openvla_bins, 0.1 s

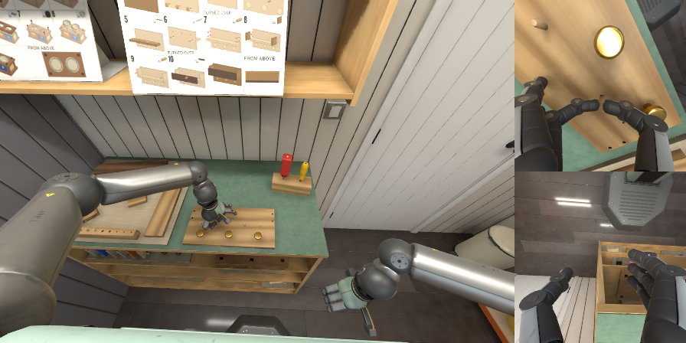R 285 422 619, -1 69 73, -99 7 -8, 84, tips 0 -52 145, 23 49 146, 0 50 147, -23 50 147. L -171 221 810, 3 66 75, -68 56 -47, 3, tips 0 13 129, 23 -82 143, 0 -8 130, -23 -92 138. Base. Head 2 47. Camera 1640, 0 -68 -73

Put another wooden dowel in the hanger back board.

128 128 128 128 128 128 170 128 128 128 128 128 128 128 128 128 128 128 128 128 129 128 128 128 128 0 128 128 128 128 128 128 128 128 128 128 128 128 128 128 128 128 128
